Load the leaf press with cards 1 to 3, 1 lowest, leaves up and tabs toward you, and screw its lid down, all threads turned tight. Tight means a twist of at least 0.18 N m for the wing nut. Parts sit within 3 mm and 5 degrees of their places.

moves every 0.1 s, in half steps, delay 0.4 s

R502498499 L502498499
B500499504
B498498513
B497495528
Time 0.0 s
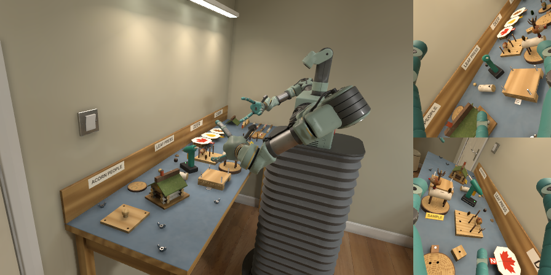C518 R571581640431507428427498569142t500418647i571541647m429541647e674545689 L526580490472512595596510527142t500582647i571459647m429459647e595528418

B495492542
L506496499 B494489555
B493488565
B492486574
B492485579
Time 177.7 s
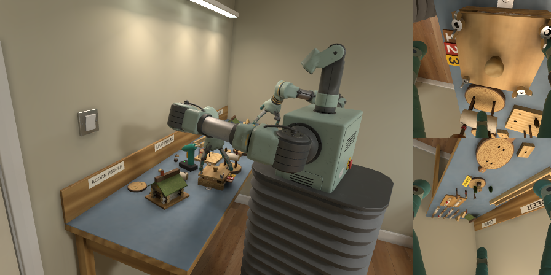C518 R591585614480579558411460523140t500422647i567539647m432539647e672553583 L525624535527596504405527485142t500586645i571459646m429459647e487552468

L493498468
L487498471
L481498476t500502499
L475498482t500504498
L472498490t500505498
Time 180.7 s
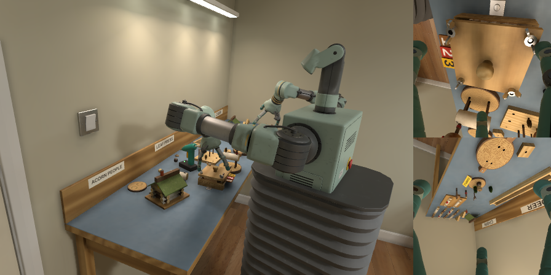C518 R591585614480579558411460523140t500422647i567539647m432539647e672554583 L520622534527596504405527483142t500578649i571459646m429459647e485550465

L505488496496454506500e512458503
L505488496496454506500
L505490496498454505500
L505492496497454503500
L505494496499454503500
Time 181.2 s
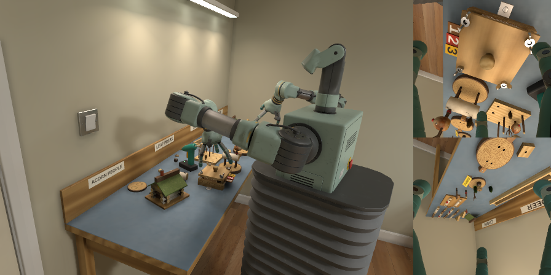C518 R591585614480579558411460523140t500422647i567539647m432539647e672553583 L520616534522597508412524460142t500579648i571459646m429459647e486542463

L504496494499454503500
L504496494502454504500
L504496494502454504500
L505498496501456502500
L505498496501456502500
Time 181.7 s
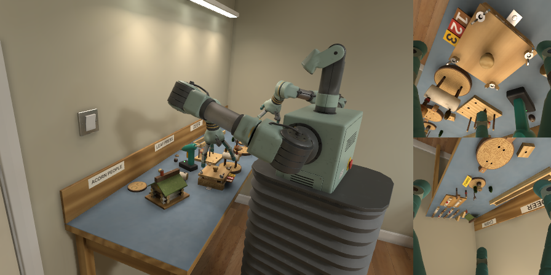C518 R591585614480579558411460523140t500422647i567539647m432539647e671554583 L521615534515598513430520431142t500582647i571459646m429459647e488534464

L505498496501454502500
L505498496503454503500e528464514
L507500495504454500500
L505502496504454500500
L504504494506454499500
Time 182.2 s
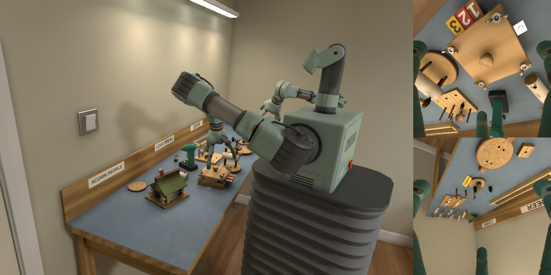C518 R591585614480579558411460523140t500422647i567539647m432539647e671554583 L522615533508598517457519412142t500582646i571459646m429459647e492527464

L504506494506454499500
L505506496506456499500
L505504496506456499500e520488515
L505504496506456499500
L505504496506458499500e512498512
